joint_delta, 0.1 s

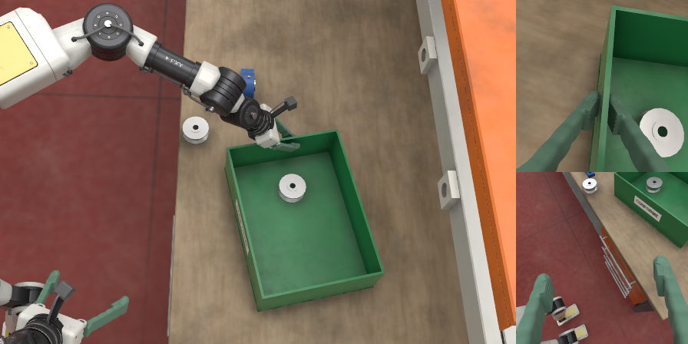R joints 129 42 -53 138 -76 15 -51, 420 -71 374, 25 64 -73, 94 -34 2, 124. L joints 123 35 -114 64 -45 -13 -49, 854 413 88, 60 11 -79, 18 -98 0, 5. Torso joints 450. Camera 639 -372 1521, 8 44 -90, 100 -1 8

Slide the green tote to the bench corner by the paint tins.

R500500500501500500501500 L506502506553490483511495
